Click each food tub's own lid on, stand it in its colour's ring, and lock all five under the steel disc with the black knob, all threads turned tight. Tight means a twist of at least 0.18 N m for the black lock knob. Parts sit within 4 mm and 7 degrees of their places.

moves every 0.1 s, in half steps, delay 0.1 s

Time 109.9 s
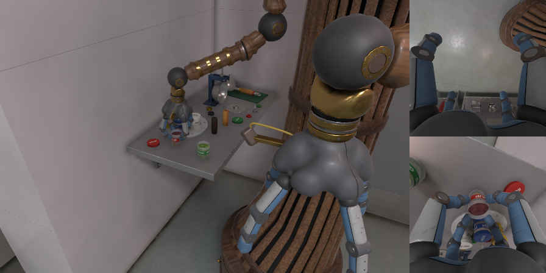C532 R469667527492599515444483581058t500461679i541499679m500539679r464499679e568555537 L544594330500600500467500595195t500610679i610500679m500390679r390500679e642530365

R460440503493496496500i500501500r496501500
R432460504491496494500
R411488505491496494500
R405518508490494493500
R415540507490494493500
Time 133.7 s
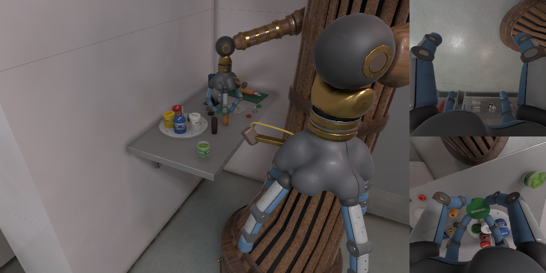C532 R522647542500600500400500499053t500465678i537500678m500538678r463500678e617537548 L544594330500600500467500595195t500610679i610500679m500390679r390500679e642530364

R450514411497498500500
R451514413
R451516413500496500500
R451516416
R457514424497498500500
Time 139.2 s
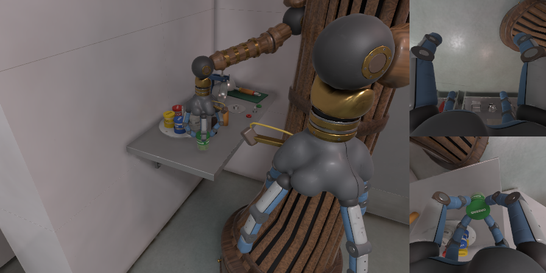C532 R499654502499600500400499494053t500465678i536500677m500537678r464500677e591550540 L544594329500600500467500595195t500610679i610500679m500390679r390500679e642530364

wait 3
Rt500515494i480499492r521501491
R501490504
R500476508500496500500
R497468528500490500500
R494470558500480500500
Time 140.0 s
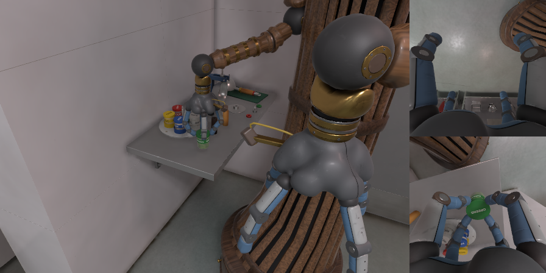C532 R499652502500600500400500493052t500465678i537499678m501537678r464500677e592550540 L544594329500600500467500595195t500610679i610500679m500390679r390500679e642530364

R490474582499474501500
R485480595499472501500
R485482598500470500500
R484480599500470500500
R485482598500470500500i479500491r520499492
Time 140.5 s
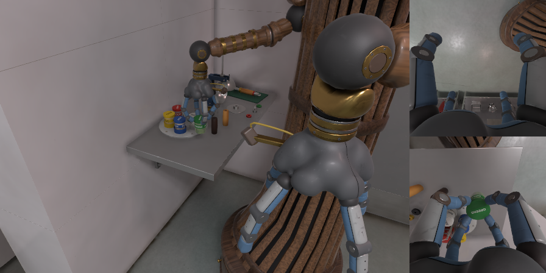C532 R496645524499600499405499469052t500465678i537499678m501537678r464501677e595548545 L544594330500600500467500595195t500610679i610500679m500390679r390500679e642530364

R485482598500470500500
R485480598500470500500
R485480598500468500500
R484482599501468501500
R487484599501470501500
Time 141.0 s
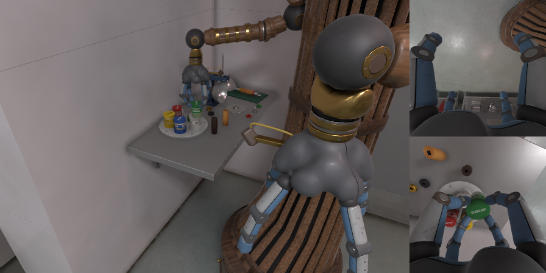C532 R491639551500600497419498442053t500465678i537500678m500537678r464500678e593548551 L544594329500600501467500595195t500610679i610500679m500390679r390500679e642530364

R487488599500470500500
R487494599500470500500
R487510591501472501500
R489532574501474501500
R493550550501480501500
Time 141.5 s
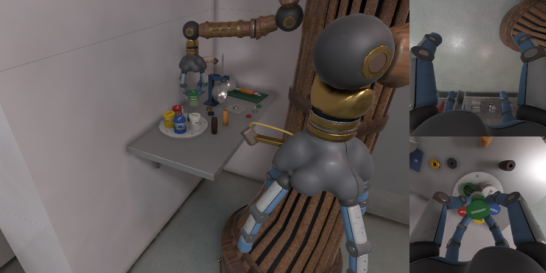C532 R487638578500600497439497421053t500465678i537500678m500537678r464500678e586550554 L544594330500600500467500595195t500610679i610500679m500390679r390500679e642530364

R497560523501488501500
R500556506501494501500
R503542500
R503524500
hold
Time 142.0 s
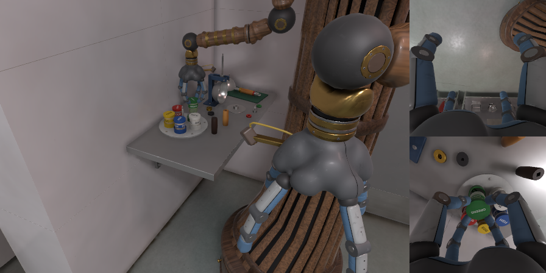C532 R486652584500600496448497415053t500465678i536500678m500537678r464500678e580552554 L544594330500600500467500595195t500610679i610500679m500390679r390500679e642530364

hold
hold
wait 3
R504498501
hold
hold
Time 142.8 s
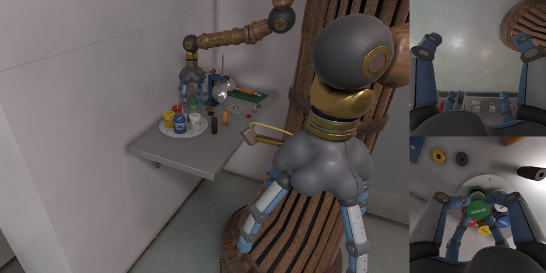C532 R486653584500600497448497415053t500465678i536500678m500537678r464500678e580552554 L544594330500600500467500595195t500610679i610500679m500390679r390500679e642530364

hold
R499518501
R497536500
R497530500
R501516501
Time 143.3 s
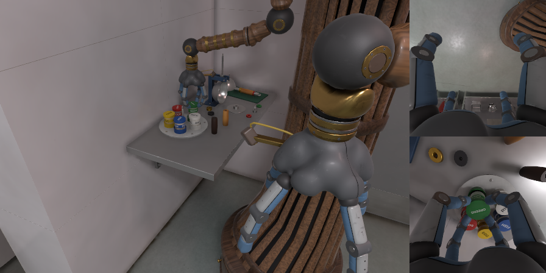C532 R485657584500600497448497415053t500465678i536500678m500537678r464500678e578552553 L544594330500600500467500595195t500610679i610500679m500390679r390500679e642530364

R501508501
R501504501
hold
hold
R501504501
R501510501
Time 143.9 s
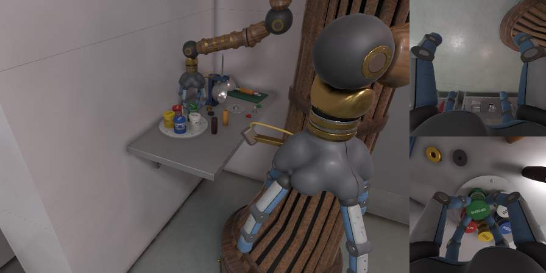C532 R485660584500600497448497415053t500465678i536500678m500537678r464500678e577553553 L544594330500600500467500595195t500610679i610500679m500390679r390500679e642530364

R501514501
R501516501
R501512501
R501506501
hold
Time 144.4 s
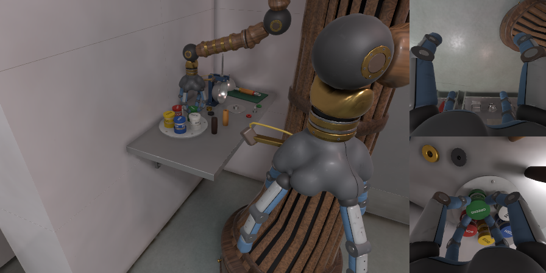C532 R485664584500600497448497415053t500465678i536500678m500537678r464500678e575553552 L544594330500600500467500595195t500610679i610500679m500390679r390500679e642530364

hold
Rt500507497i489501496m501489496r511500496
Rt500501500i499500500m500499500r501500500
R501500501t500499500i501500500m500501500r499500500
Rt500499500i501500500m500501500r498500500
Rt500498500i501500500m500502500r498500500
R501498501500498500500t500498500i502500500m500502500r498500500
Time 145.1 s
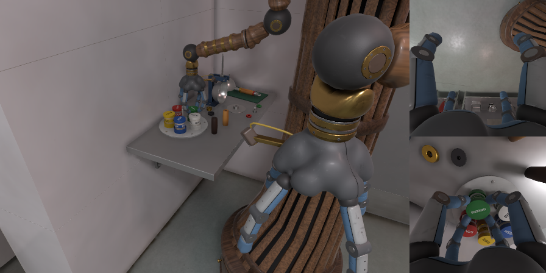C532 R485664584500600497448497415057t500463679i539500678m501539678r462500678e575553552 L544594330500600500467500595195t500610679i610500679m500390679r390500679e642530364

R506482503500496500500t500497500i503500500m500503500r498500500
R513464504501494501500m500501500r499500500
R535448507501488501500t500497500i501500500r499500500
R562444513501482501500r498500500
R584452518503480503500
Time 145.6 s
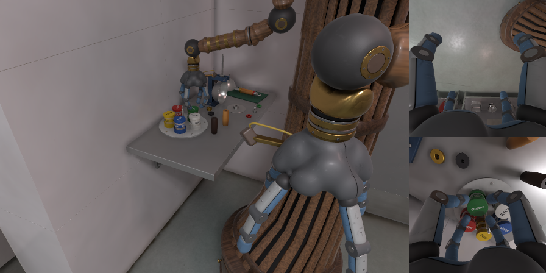C532 R489657584499600498453498412062t500459679i541500678m501542678r460500678e583551555 L544594330500600500467500595195t500610679i610500679m500390679r390500679e642530364

R594460519503480503500i501500501m499500501
R598466523501480501500r499500501
R596470530501480501500
R591472539501480501500
R587472549501480501500e575444523
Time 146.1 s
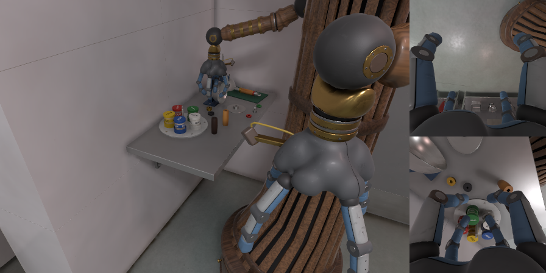C532 R514645590497600502471501404064t500458679i543500679m500542679r458500679e610538565 L544594330500600500467500594195t500610679i610500679m500390679r390500679e642530364

R583472559503480503500
R576474566503480503500
R569484570501480501500m500501500
R563502573504480501500
R553536563504480501500e513474527
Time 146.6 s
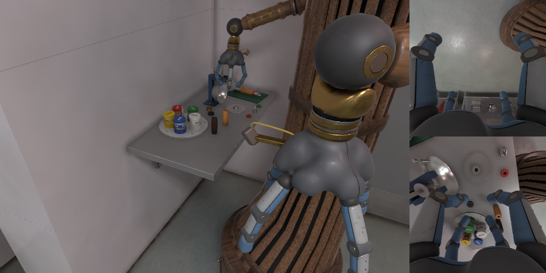C532 R536638606495600503491503400064t500458679i543500679m500542679r458500679e627521574 L544594330500600500467500595195t500610679i610500679m500390679r390500679e642530364

R540566548503480503500e492496520
R526586531504480501500
R516594518504482501500
R507588510504484501500
R503576503504486501500
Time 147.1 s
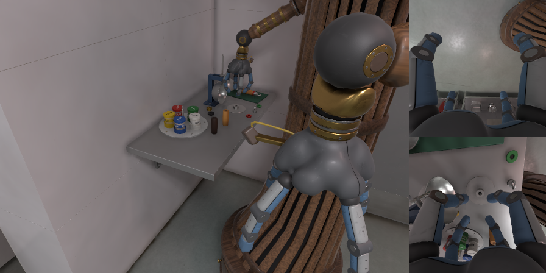C532 R546657619492600505510506401065t500458679i543500679m500543679r458500679e624520581 L544594330500600500467500595195t500610679i610500679m500390679r390500679e642530364

R501554499e473524496
R500534497501498501500e482520490
R500516500e491510494
hold
hold
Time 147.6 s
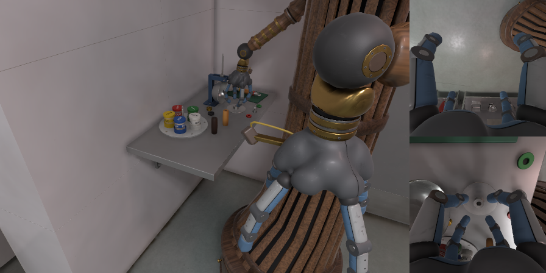C532 R546670619490599506517508402065t500458679i543500679m500543679r458500679e617525582 L544594330500600500467500595195t500610679i610500679m500390679r390500679e642530364

hold
R499522501t500503500i496500500m500496500r504500500
R499542501t500505500i494500500m500494500r506500500
R499536501t500505500i494500500
R500522500501500499500t500505500i494500500m500494500r506500500
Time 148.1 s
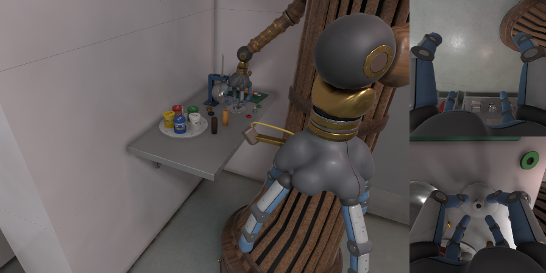C532 R546675619490599506517508402060t500461679i540500679m500540679r460500679e614528582 L544594330500600500467500594195t500610679i610500679m500390679r390500679e642530364

R500512500t500503499i495500498m500495498r505500498
R500506500t500508497i488500495m500488495r512500495
Rt500502499i497500499m500497499r503500499
Rt500505499i493500498m500493498r507500498
Rt500507497i490500496m500490496r510500496
